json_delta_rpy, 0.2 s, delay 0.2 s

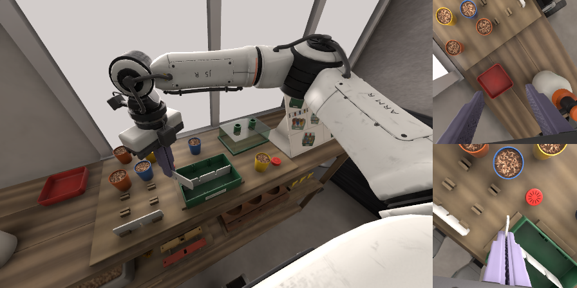R 437 -11 914, 1 0 -100, 59 -81 0, 2. L 537 298 1118, 0 0 -100, -91 41 0, 70. Base. Camera 147 -33 1244, 69 -29 -66, -39 -92 0

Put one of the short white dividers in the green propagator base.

{"right": {"position": {"x": 3.4, "y": -28.1, "z": -1.8}, "rotation": {"roll": -0.1, "pitch": 0.5, "yaw": -12.0}, "grip": 0.00}}
